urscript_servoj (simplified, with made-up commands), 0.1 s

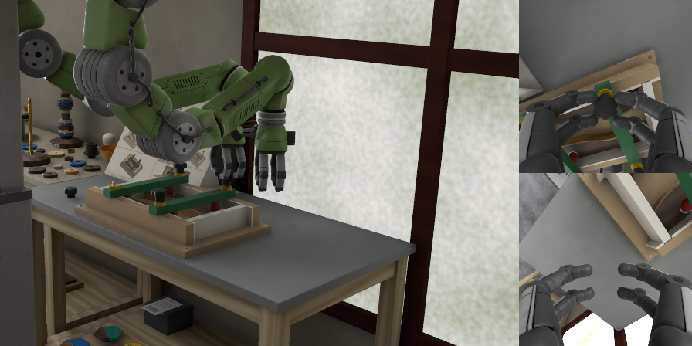R joints -1 -7 42 80 116 152 68, 479 -193 925, 0 0 -100, 65 76 0, 32, tips 18 -24 130, 18 24 130, -18 24 130, -18 -24 130. L joints -22 16 31 55 134 128 -137, 548 13 897, 0 0 -100, -39 -92 0, 21, tips 18 18 129, 18 -18 130, -18 -18 129, -18 18 129. Torso joints 784. Base. Camera -623 -1185 1333, 71 66 -24, 69 -73 4
right: servoj([-0.0151, -0.1270, 0.7265, 1.4002, 2.0274, 2.6574, 1.1863])
right: rq_move(191)
right: set_thumb([0.018, -0.024, 0.130])
right: set_index([0.018, 0.024, 0.130])
right: set_middle([-0.018, 0.024, 0.130])
right: set_ring([-0.018, -0.024, 0.130])
left: servoj([-0.3773, 0.2782, 0.5419, 0.9680, 2.3392, 2.2354, -2.3941])
left: rq_move(213)
left: set_thumb([0.018, 0.018, 0.129])
left: set_index([0.018, -0.018, 0.130])
left: set_middle([-0.018, -0.018, 0.129])
left: set_ring([-0.018, 0.018, 0.129])
set_torso([0.784])
set_base([0.000, 0.000, 0.0000])

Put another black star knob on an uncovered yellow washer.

right: servoj([-0.0982, -0.1040, 0.7683, 1.3087, 2.0810, 2.5936, 0.8507])
right: rq_move(190)
right: set_index([0.018, 0.025, 0.130])
left: servoj([-0.3632, 0.2333, 0.6249, 0.9934, 2.2645, 2.3468, -2.4206])
left: rq_move(192)
left: set_thumb([0.018, 0.024, 0.130])
left: set_index([0.018, -0.024, 0.129])
left: set_middle([-0.018, -0.024, 0.130])
left: set_ring([-0.018, 0.024, 0.129])
set_base([0.000, 0.000, 0.0001])
